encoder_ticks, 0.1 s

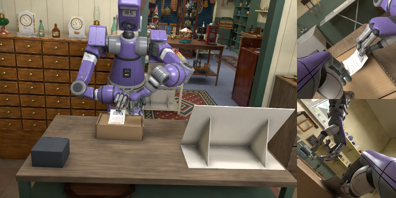R joints 57 20 -83 110 -62 -97 76, 488 -27 105, 82 -29 -50, 52 1 85, 0, tips 15 43 124, 24 54 125, 7 53 125, -10 43 56. L joints 94 28 -63 72 -85 76 130, 566 60 127, 0 1 -100, -5 100 1, 20, tips 15 -30 124, 24 -65 125, 6 -64 125, -10 -40 66. Torso joints 447. Base. Camera 1776 21 630, -94 7 -33, 5 100 7
2697,2275,1106,3304,1341,940,2911,0,15,43,124,24,54,125,7,53,125,-10,43,56,3119,2367,1329,2867,1085,2915,3523,20,15,-30,124,24,-65,125,6,-64,125,-10,-40,66,447,0,0,2048

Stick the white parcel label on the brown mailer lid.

2698,2275,1106,3305,1341,940,2910,0,16,55,119,22,47,122,6,47,122,-10,43,56,3128,2304,1310,2826,1065,2900,3545,20,15,-30,124,24,-65,125,6,-65,126,-10,-40,66,447,0,0,2048
